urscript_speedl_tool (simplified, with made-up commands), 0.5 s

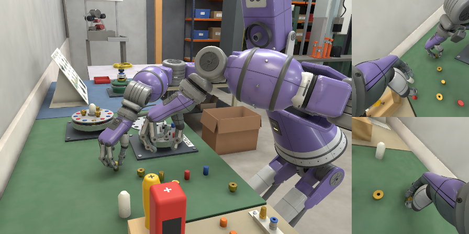R -172 410 706, 0 100 0, -68 0 -74, 8, tips 15 34 124, 24 56 125, 6 59 125, -10 40 62. L -23 282 575, 0 100 0, 99 0 10, 33, tips 15 -23 125, 24 -71 126, 6 -71 126, -10 -40 66. Base. Camera 436, 1 34 94, 100 -2 0

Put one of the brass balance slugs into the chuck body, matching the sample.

right: speedl(in_tool([0.009, -0.084, -0.058, 0.00, 0.00, -0.15]), a=5)
right: rq_move(255)
right: set_thumb([0.000, 0.000, 0.000])
right: set_index([0.000, 0.000, 0.000])
right: set_middle([0.000, 0.000, 0.000])
right: set_ring([0.000, 0.002, -0.003])
left: speedl(in_tool([0.000, 0.000, 0.000, 0.00, 0.00, 0.00]), a=5)
left: rq_move(168)
left: set_thumb([0.000, 0.000, 0.000])
left: set_index([0.000, 0.000, 0.000])
left: set_middle([0.000, 0.000, 0.000])
left: set_ring([0.000, 0.000, 0.000])
set_base([0.000, 0.000, 0.000])
